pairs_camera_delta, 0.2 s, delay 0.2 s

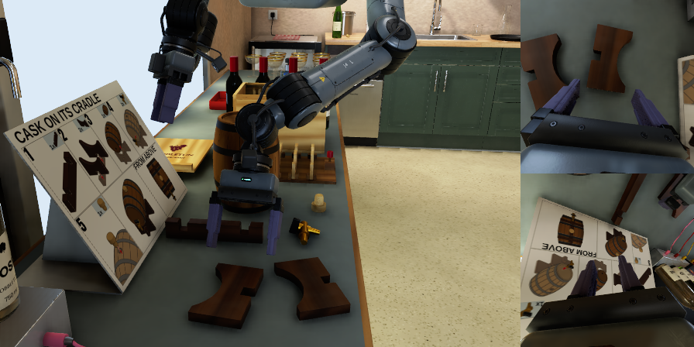R -193 -114 967, -23 97 0, 49 12 -87, 40. L -32 120 829, -13 98 -17, -97 -9 23, 94. Base. Camera 464, 0 -93 -36

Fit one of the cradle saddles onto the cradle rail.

R: position x=+0 y=+0 z=+0 | L: position x=-4 y=+33 z=-6 rotation rx=-0.3 ry=-0.1 rz=+0.2 | base forward=+0 left=+0 turn_left=+0.0
